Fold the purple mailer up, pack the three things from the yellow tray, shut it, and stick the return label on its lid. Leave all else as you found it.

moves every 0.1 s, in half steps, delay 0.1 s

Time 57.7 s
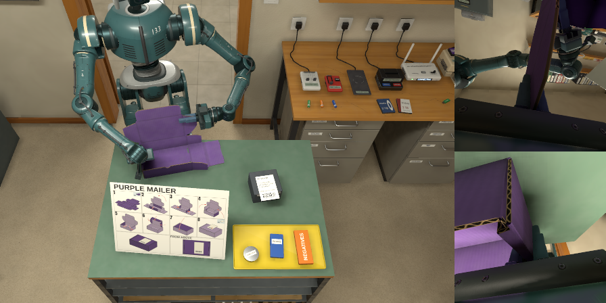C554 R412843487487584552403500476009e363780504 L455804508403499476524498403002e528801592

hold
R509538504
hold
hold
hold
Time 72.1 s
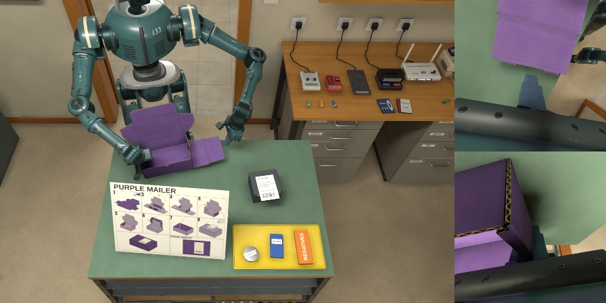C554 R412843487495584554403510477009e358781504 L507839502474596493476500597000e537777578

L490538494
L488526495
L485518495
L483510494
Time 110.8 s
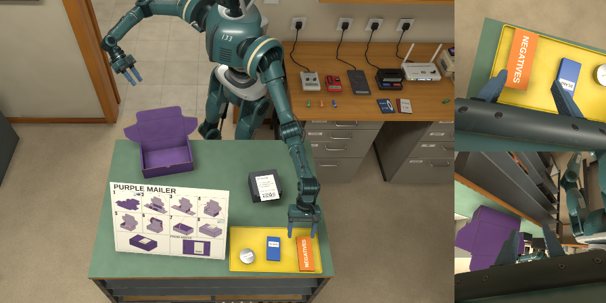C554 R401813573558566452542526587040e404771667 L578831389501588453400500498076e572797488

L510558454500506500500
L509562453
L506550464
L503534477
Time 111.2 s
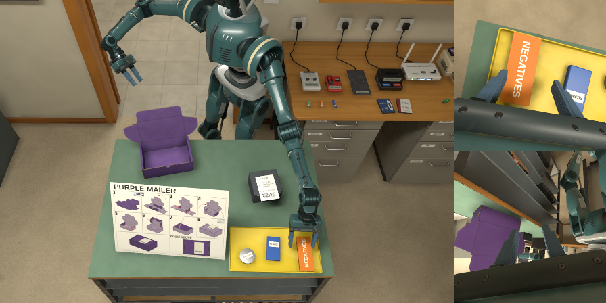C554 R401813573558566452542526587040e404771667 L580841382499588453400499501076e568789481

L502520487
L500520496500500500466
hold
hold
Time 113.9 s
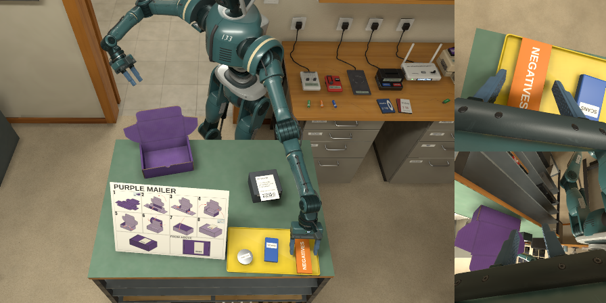C554 R401813573558566452542526587040e404771667 L581844378500587452400501501080e564780476

L491458540501502502496
L494446541
L499448533
L498472517503500501500
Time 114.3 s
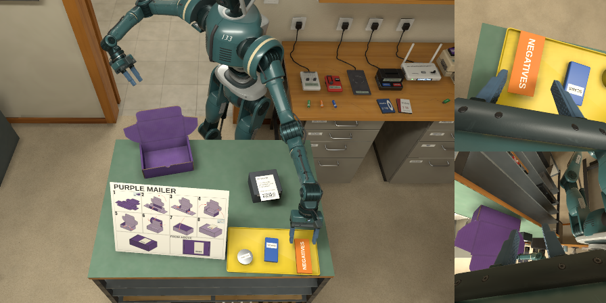C554 R401813574558566452542526587040e404771667 L580833386499588452400500502076e571793485

hold
hold
hold
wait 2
L507522480
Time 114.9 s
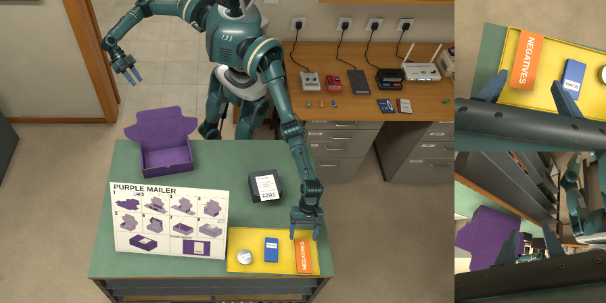C554 R401813574558566452542526587040e404771667 L580831387499588453400500502076e573793486

L513542460
L514546457
L510532469497498499500
L507524477
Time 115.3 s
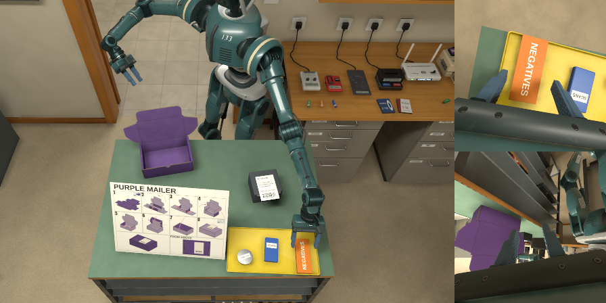C554 R401813573558566452542526587040e404771667 L581839381498589454400499502076e568785480

L506518487
L502508496
hold
hold
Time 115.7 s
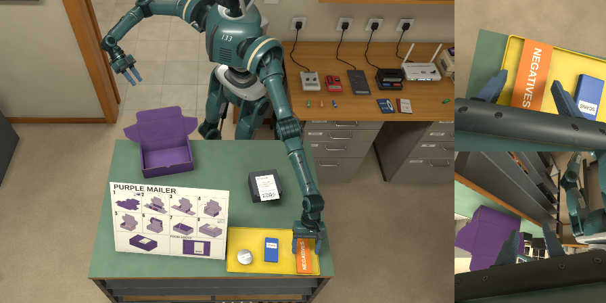C554 R401813573558566452542526587040e404771667 L582842378499588453400500502076e565775474

hold
hold
L498502501
hold
L498500501
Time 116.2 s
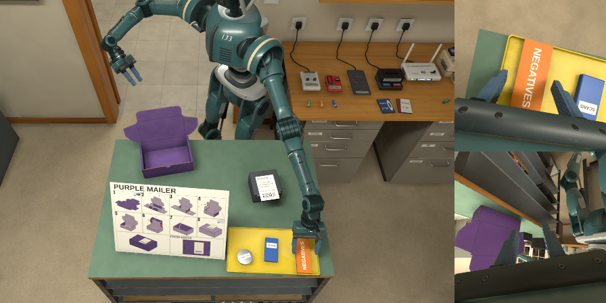C554 R401813574558566452542526587040e404771667 L582843378499588453400500502076e565776474

hold
hold
L498504504500500500480
L496510509500502500493
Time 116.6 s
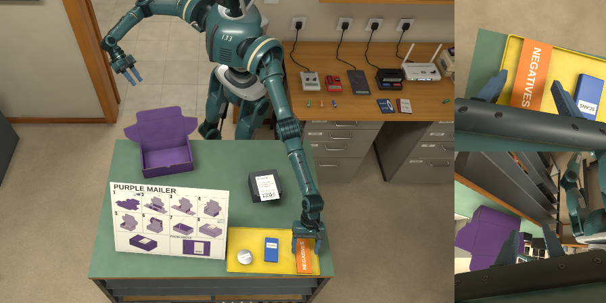C554 R401813574558566452542526587040e404771667 L582843378499588453400500502075e565777475

L496512514
L498512513502502499507
L499512510
L500512504
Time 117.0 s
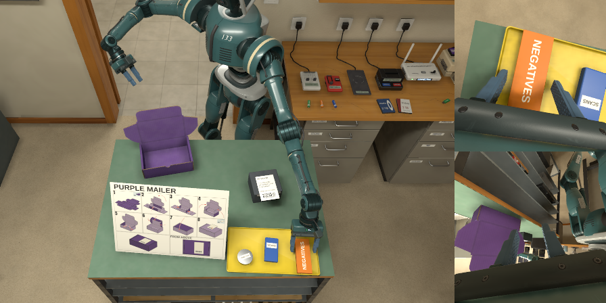C554 R401813574558566452542526587040e404772667 L581845381499589453400500503076e567784478

L500514500
L501512497
L501506497
L500506500
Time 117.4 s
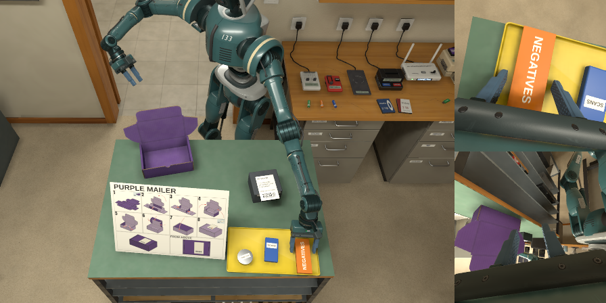C554 R401813574558566452542526587040e404771667 L581847381499588453400500503076e566784478

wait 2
L501508502
L501510502
L506510506
L511510510501498502500
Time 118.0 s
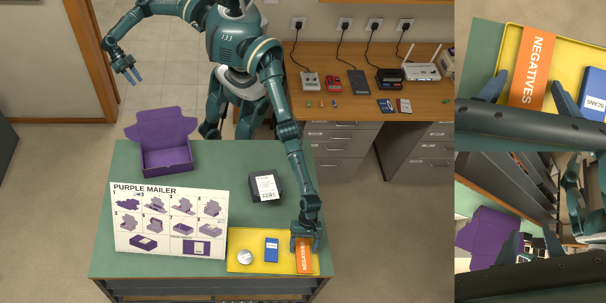C554 R401813574558566452542526587040e404771667 L581847381499588453400501503075e566783478

L515512517501496502500
L518512522501496502500
L519512524504496502500
L518512522504496502500
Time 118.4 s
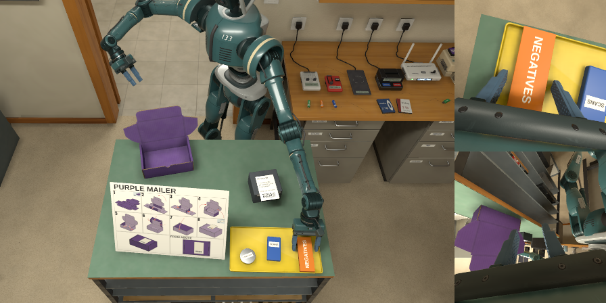C554 R401813574558566452542526587040e404771667 L585847383501588452400501501075e571790483

L513510518
L509510511
L504506507
L500502504503498501500
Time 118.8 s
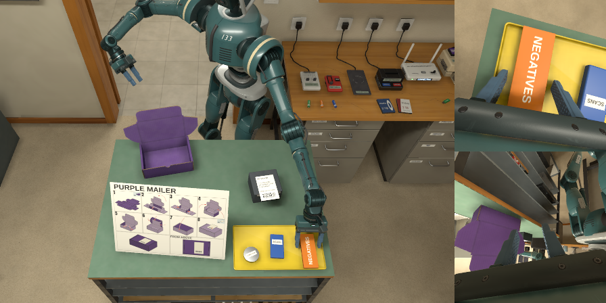C554 R401813574558566452542526587040e404772667 L588847386501588452400501499075e573792485

L499500503
hold
hold
hold
L500500500501500502466
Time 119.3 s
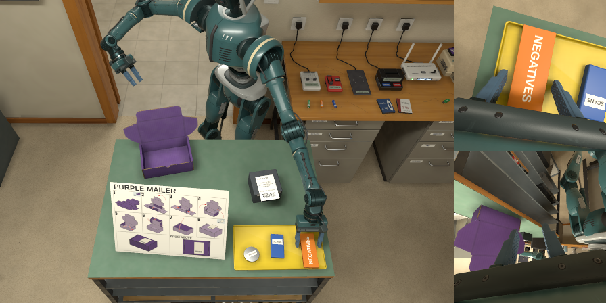C554 R401813573558566452542526587040e404772667 L588847386501588453400501498076e573792485

hold
L500500500500500500500
hold
hold
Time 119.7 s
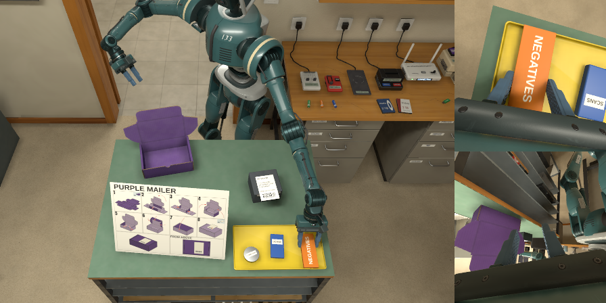C554 R401813573558566452542526587040e404771667 L588847386501589453400500498056e573792485

hold
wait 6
L501470502
L499438503
L488416514500506500500
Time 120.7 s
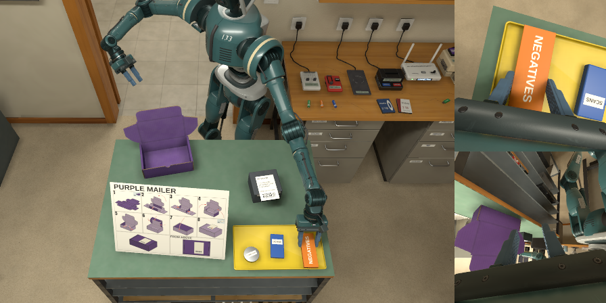C554 R401813573558566452542526587040e404772667 L588845387501589454400500498054e574792486

L472416531500510500500
L451436554500516500500
L433460572500522500500
L427476580501526502500
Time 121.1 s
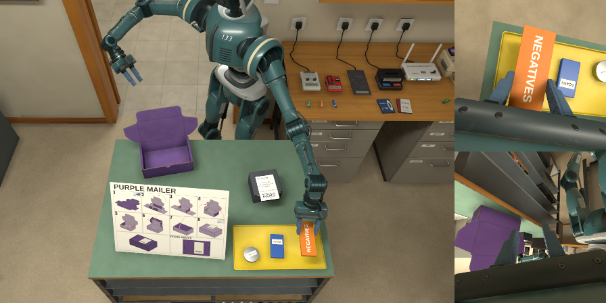C554 R401813573558566452542526587040e404771667 L582828393498588453400501505054e579796491

L426482583501526502500
L424484584502526499500
L423484582502526499500
L423484582501526502500
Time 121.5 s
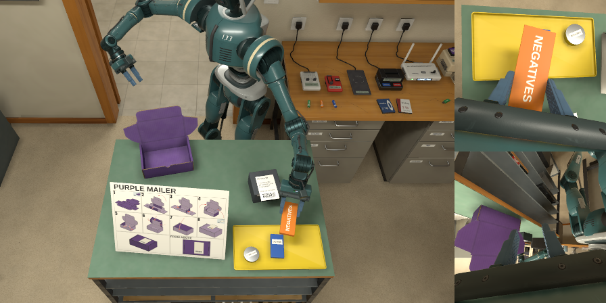C554 R401813573558566452542526587040e404772667 L566822410490588454403501523054e580806502

L421486583501526502500
L420488582501526502500
L418488578503526501500
L415490576503526501500
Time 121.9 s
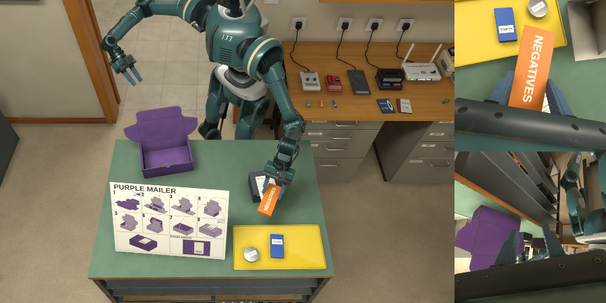C554 R401813573558566452542526587040e404771667 L550819428481588457409501541054e580812510

L411494573500526500500e495510515
L409496570500528500500e512496505
L407500566501528502500e509494495
L404502561501526502500
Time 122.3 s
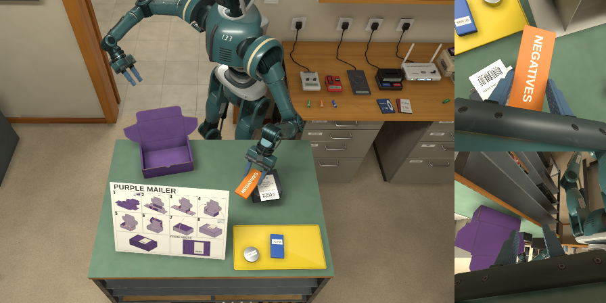C554 R401813574558566452542526587040e404771667 L531817443474588461418501557054e580813513

L402504558501526502500
L401504553501526502500
L400506552501526502500
L399506550500526500500
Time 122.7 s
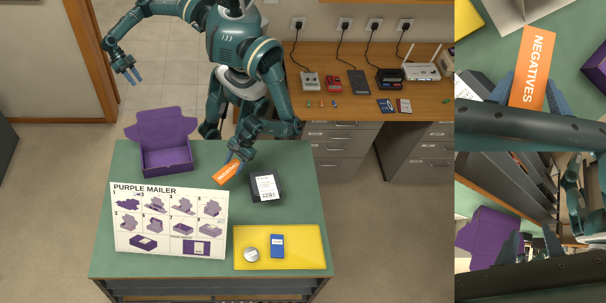C554 R401813574558566452542526587040e404772667 L510818456467588467430500572054e576814509

L398508551500526500500
L399508550501524502500e436510482
L399506550501524502500e430510488
L397508547498526501500e427506487
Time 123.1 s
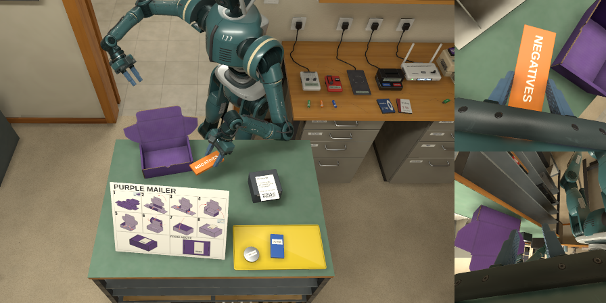C554 R401813573558566452542526587040e404772667 L488820467462589474445500583054e564815504

L398510544498526501500
L396512540501526502500
L397512538501524502500
L396514536500524500500
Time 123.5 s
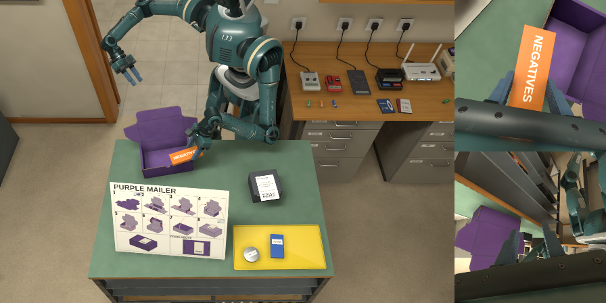C554 R401813573558566452542526587040e404772667 L466822476457589482462500592054e548816502

L403514532498524501500
L439508519
L479502508501504502500
hold
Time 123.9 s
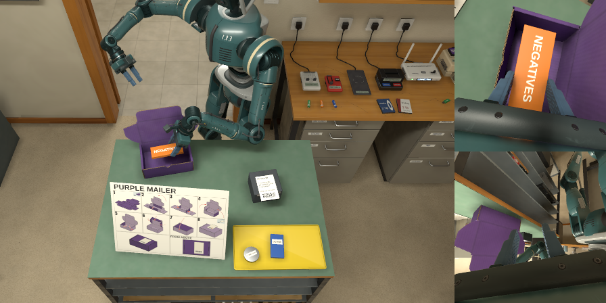C554 R401813573558566452542526587040e404772667 L447825483455589489476500597054e534815501

hold
L490526503500504500500
L481552507500506500500
L483566507
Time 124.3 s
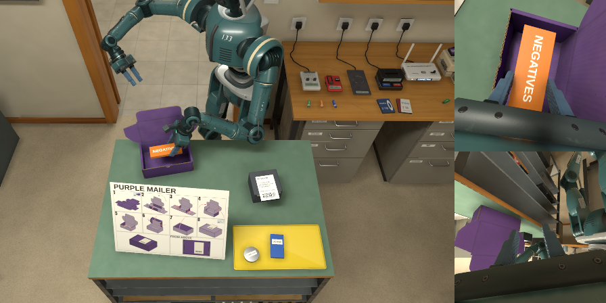C554 R401813574558566452542526587040e404772667 L446827483455588490478500597054e534815502

L492564502
L498560501
L497550499
L500536500
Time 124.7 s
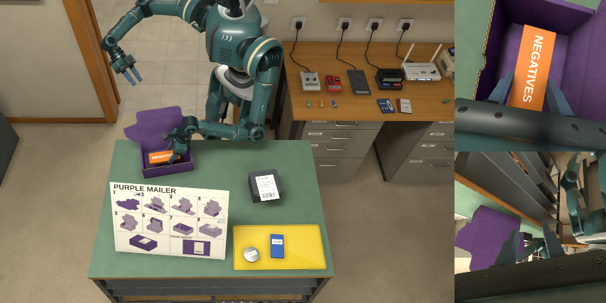C554 R401813573558566452542526587040e404772667 L444841484455589490479500598054e537818506

L500520500500500500513
L500510500
hold
hold
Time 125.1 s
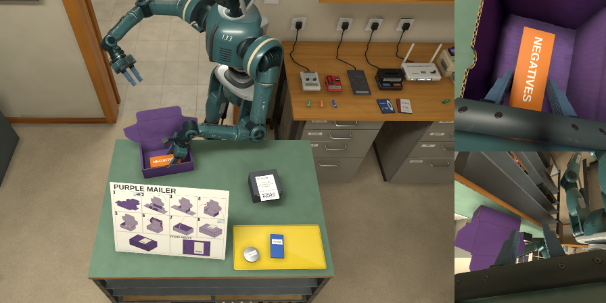C554 R401813574558566452542526587040e404772667 L444847484454589490479500598064e538819507

hold
hold
L500472500
L503444501
L503434501
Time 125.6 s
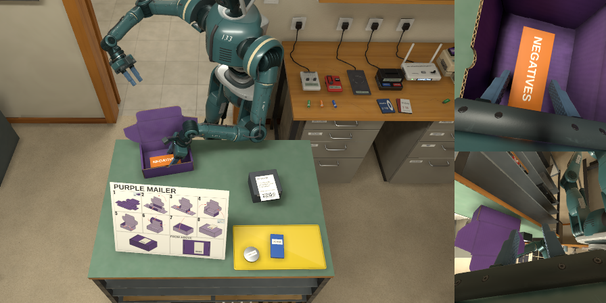C554 R401813573558566452542526587040e404772667 L444845484455589490479500598067e537818506

L506434499
L518436494
L535438489
L561454473500490500500
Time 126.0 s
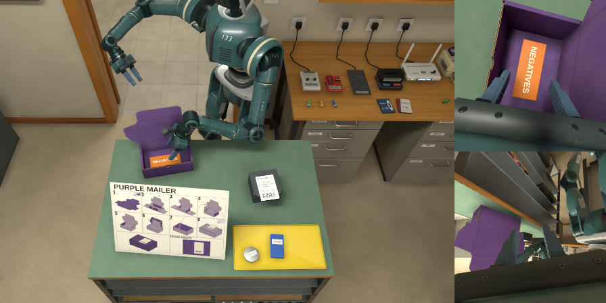C554 R401813574558566452542526587040e404772667 L445830484454588490479500598067e535815502

L583472463500480500500e554502496
L592484460500474500500
L593486457500474500500
L593488457500474500500
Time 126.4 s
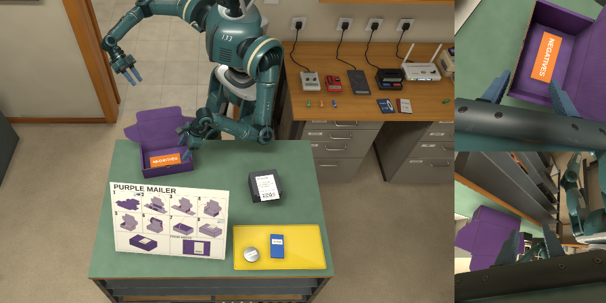C554 R401813573558566452542526587040e404772667 L462822477456588484467500594067e546815501

L594490459502474499500
L597490459502474499500
L597490459500474500500e560498518
L593492457499472498500
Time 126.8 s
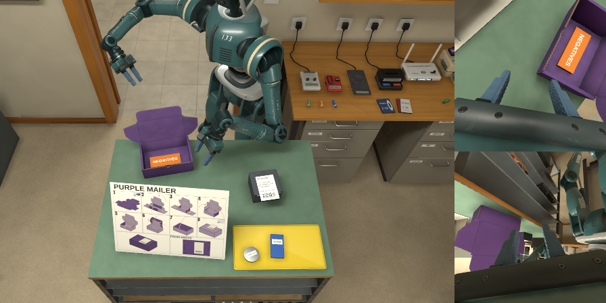C554 R401813573558566452542526587040e404772667 L483819467459588477449499586067e561814502

L592494455501472497500
L592496451502472499500
L589498445500474500500
L586500440500474500500
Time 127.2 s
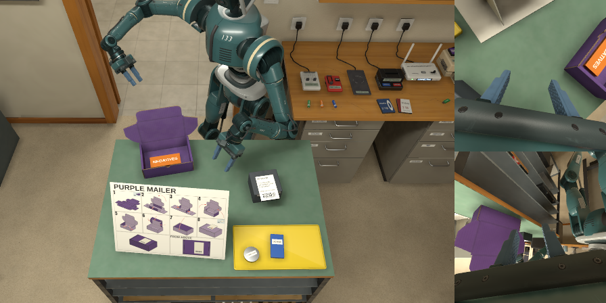C554 R401813574558566452542526587040e404772667 L503817458465588469432500574067e573813506

L582500435500472500500
L579502430499472498500
L577506427499472498500
L573508422500472500500
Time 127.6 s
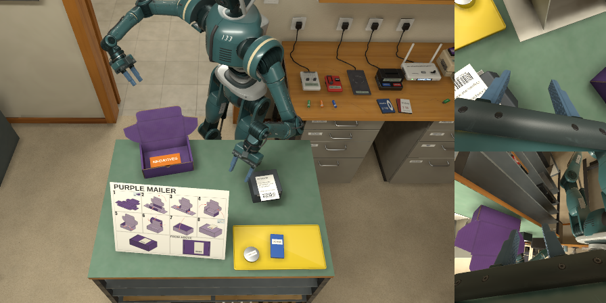C554 R401813574558566452542526587040e404772667 L522817444472588462419500559067e579812508

L569508420500472500500
L566510419499474498500
L566510419499474498500
L565510418500472500500
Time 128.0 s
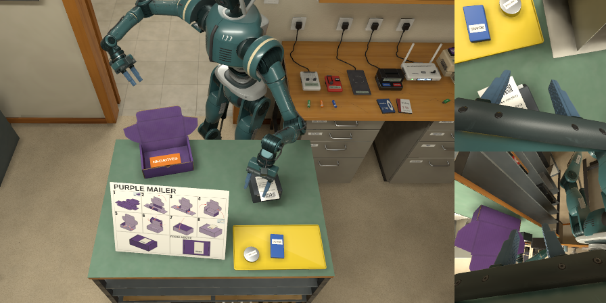C554 R401813573558566452542526587040e404772667 L537819427481589458409500541067e580809505

L565510418500472500500
L564512416498474501500
L561518418497472499505
L542542426499472498500
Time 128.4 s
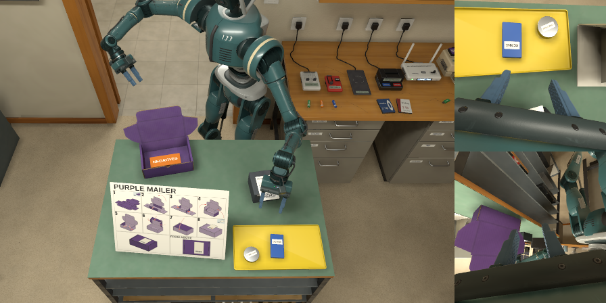C554 R401813573558566452542526587040e404772667 L552822409489589455402499522067e579804498

L523558437500474500500
L509544464500482500500
hold
L497500499497500499500
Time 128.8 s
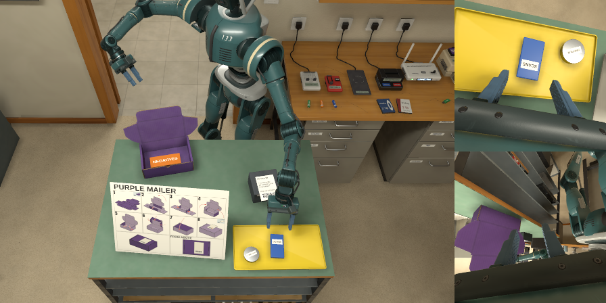C554 R401813573558566452542526587040e404772667 L559832397498589454400500505072e574801493

hold
hold
hold
hold
L501530474
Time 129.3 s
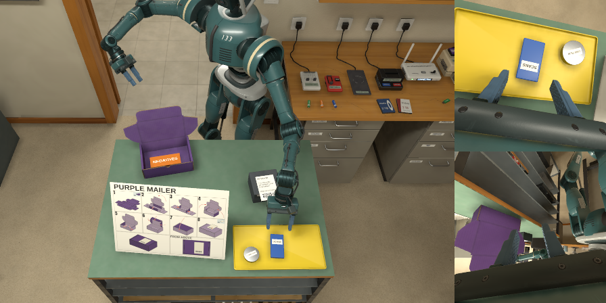C554 R401813573558566452542526587040e404772667 L558832397498588453400500504072e574801493

L502556448
L502560448500498500500
L502550460
L501534474
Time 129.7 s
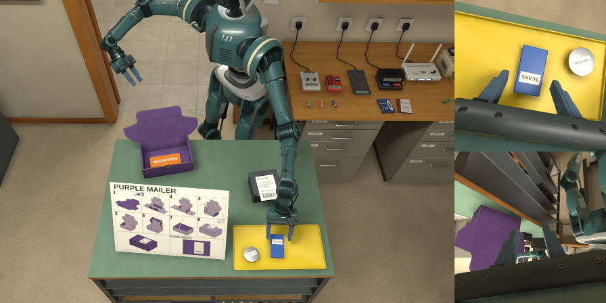C554 R401813573558566452542526587040e404772667 L559841389498589454400500504072e569799488

L501522486
L500512493
hold
hold
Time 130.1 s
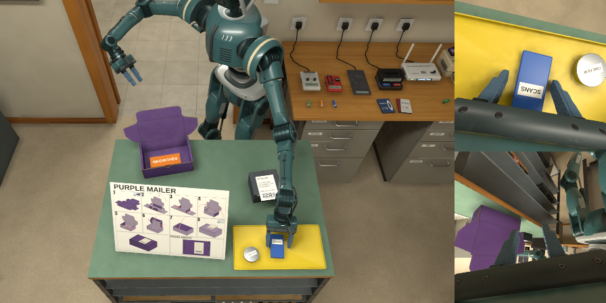C554 R401813573558566452542526587040e404772667 L559847385498589454400500504072e565797485

L500500500500500500466
L500500500
hold
hold
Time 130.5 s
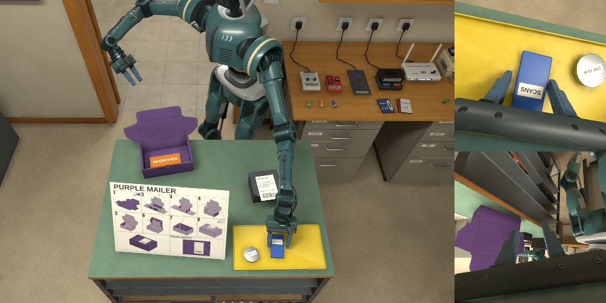C554 R401813573558566452542526587040e404772667 L559847385498589454400500504057e565797485

hold
hold
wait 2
L500470500
L499440503
